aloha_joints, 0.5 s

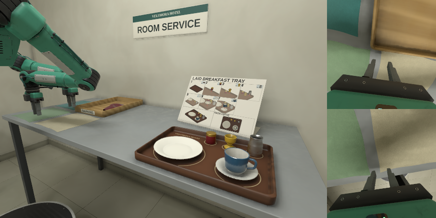R joints 49 -1 -100 105 -132 94 -71, 268 131 60, 0 -1 -100, -1 -100 1, 33. L joints 56 36 -88 106 -121 81 72, 480 131 63, 0 0 -100, 0 -100 0, 36. Torso joints 788. Base. Camera -182 -993 335, 83 49 -25, 51 -86 0
[0.984, 0.632, -1.536, 1.851, -2.115, 1.406, 1.259, 0.32, 0.857, -0.020, -1.749, 1.832, -2.296, 1.635, -1.236, 0.30, 0.788, 0.000, 0.000, 0.000]

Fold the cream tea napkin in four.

[0.979, 0.624, -1.538, 1.841, -2.120, 1.402, 1.259, 0.32, 0.854, -0.012, -1.756, 1.833, -2.302, 1.627, -1.237, 0.30, 0.788, 0.000, 0.000, 0.000]
